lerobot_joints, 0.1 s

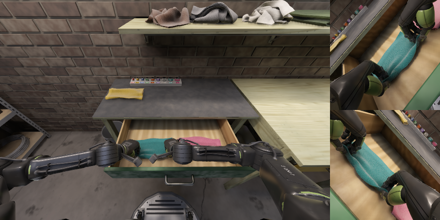R joints 50 29 -85 125 22 -89 75, 345 -23 701, -10 -2 -100, 96 26 -10, 0, tips 18 45 122, 21 60 126, 4 56 125, -12 51 122, -28 53 109. L joints 45 57 -81 135 24 -71 65, 340 157 700, -8 3 -100, -95 29 9, 1, tips 19 -43 122, 23 -60 126, 4 -58 126, -13 -52 122, -27 -54 109. Torso joints 307. Base. Head 0 45. Camera 102 1 1279, 71 0 -71, 0 -100 0
{"right_j1.pos": 49.6, "right_j2.pos": 28.6, "right_j3.pos": -84.6, "right_j4.pos": 124.8, "right_j5.pos": 22.1, "right_j6.pos": -89.5, "right_j7.pos": 75.1, "right_grip.pos": 0, "right_thumb_x.pos": 17.7, "right_thumb_y.pos": 44.7, "right_thumb_z.pos": 122.0, "right_index_x.pos": 21.4, "right_index_y.pos": 60.1, "right_index_z.pos": 126.1, "right_middle_x.pos": 4.2, "right_middle_y.pos": 56.3, "right_middle_z.pos": 125.1, "right_ring_x.pos": -12.2, "right_ring_y.pos": 50.8, "right_ring_z.pos": 121.6, "right_little_x.pos": -27.9, "right_little_y.pos": 52.7, "right_little_z.pos": 109.4, "left_j1.pos": 45.3, "left_j2.pos": 57.4, "left_j3.pos": -80.5, "left_j4.pos": 134.5, "left_j5.pos": 24.1, "left_j6.pos": -71.1, "left_j7.pos": 65.2, "left_grip.pos": 1, "left_thumb_x.pos": 19.0, "left_thumb_y.pos": -42.9, "left_thumb_z.pos": 122.0, "left_index_x.pos": 23.4, "left_index_y.pos": -60.0, "left_index_z.pos": 126.1, "left_middle_x.pos": 3.9, "left_middle_y.pos": -58.3, "left_middle_z.pos": 125.7, "left_ring_x.pos": -12.8, "left_ring_y.pos": -51.9, "left_ring_z.pos": 121.9, "left_little_x.pos": -27.4, "left_little_y.pos": -53.6, "left_little_z.pos": 108.9, "t1.pos": 307.4, "forward.pos": 0.0, "left.pos": 0.0, "turn_left.pos": 0.0, "pan.pos": -0.1, "tilt.pos": 45.0}

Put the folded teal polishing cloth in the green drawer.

{"right_j1.pos": 49.6, "right_j2.pos": 28.7, "right_j3.pos": -84.6, "right_j4.pos": 125.2, "right_j5.pos": 22.2, "right_j6.pos": -89.8, "right_j7.pos": 75.2, "right_grip.pos": 0, "right_thumb_x.pos": 17.7, "right_thumb_y.pos": 55.7, "right_thumb_z.pos": 116.9, "right_index_x.pos": 20.4, "right_index_y.pos": 49.1, "right_index_z.pos": 122.1, "right_middle_x.pos": 4.2, "right_middle_y.pos": 54.3, "right_middle_z.pos": 123.1, "right_ring_x.pos": -13.2, "right_ring_y.pos": 56.8, "right_ring_z.pos": 122.6, "right_little_x.pos": -28.9, "right_little_y.pos": 58.7, "right_little_z.pos": 110.4, "left_j1.pos": 45.4, "left_j2.pos": 57.5, "left_j3.pos": -80.5, "left_j4.pos": 134.7, "left_j5.pos": 24.3, "left_j6.pos": -71.1, "left_j7.pos": 65.2, "left_grip.pos": 0, "left_thumb_x.pos": 17.0, "left_thumb_y.pos": -54.9, "left_thumb_z.pos": 117.0, "left_index_x.pos": 20.4, "left_index_y.pos": -49.0, "left_index_z.pos": 122.1, "left_middle_x.pos": 3.8, "left_middle_y.pos": -55.3, "left_middle_z.pos": 123.8, "left_ring_x.pos": -12.7, "left_ring_y.pos": -56.9, "left_ring_z.pos": 121.9, "left_little_x.pos": -28.4, "left_little_y.pos": -58.6, "left_little_z.pos": 109.9, "t1.pos": 307.4, "forward.pos": 0.0, "left.pos": 0.0, "turn_left.pos": 0.0, "pan.pos": -0.2, "tilt.pos": 45.0}
